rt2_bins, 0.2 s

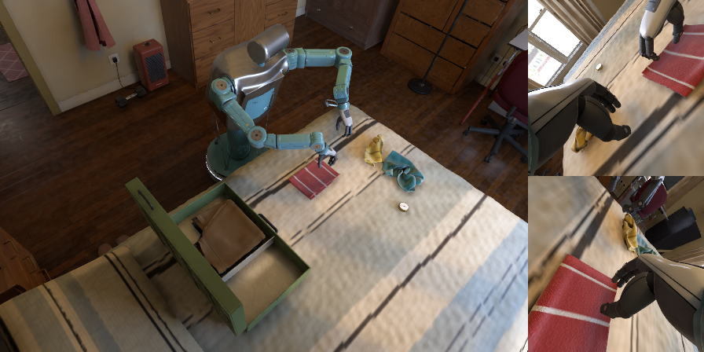R 672 38 87, 12 -10 -99, 29 95 -6, 47, tips 15 16 125, 21 78 125, 4 78 125. L 592 242 142, -4 0 -100, -99 14 4, 40, tips 15 -20 124, 21 -74 125, 4 -74 125. Base. Camera 1235 -1018 1409, -42 45 -79, 66 75 7

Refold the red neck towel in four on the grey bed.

0 124 142 123 127 125 152 131 128 128 128 128 128 128 128 128 128 122 134 129 128 128 128 149 128 128 128 128 128 128 128 128 128 128 128 128
